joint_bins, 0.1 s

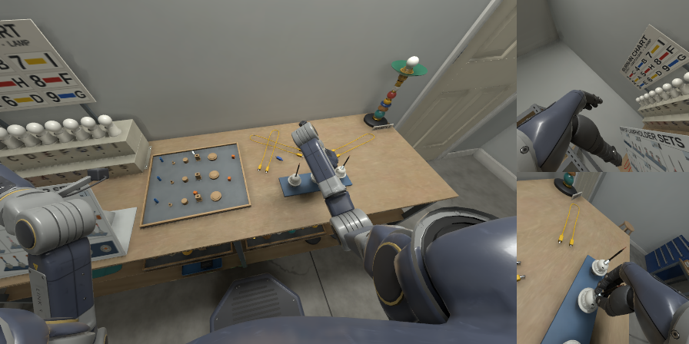R joints 27 35 -36 75 -18 -109 93, 506 -360 105, 0 0 -100, -10 -100 0, 0, tips 14 40 124, 24 54 125, 5 49 123, -10 42 56, -22 42 51. L joints 82 28 -72 134 -39 -82 33, 398 458 392, 34 71 -62, -45 -46 -77, 96, tips 15 12 123, 21 -106 124, 4 -106 125, -13 -107 122, -28 -104 102. Torso joints 609. Base. Head -11 54. Camera 105 -14 711, 58 -12 -81, -20 -98 0

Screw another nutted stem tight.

133 128 122 130 131 129 127 0 127 125 129 129 131 129 129 130 129 128 127 130 129 127 129 128 128 128 128 128 128 128 255 128 128 128 128 128 128 128 128 128 128 128 128 128 128 128 128 128 128 128 128 128
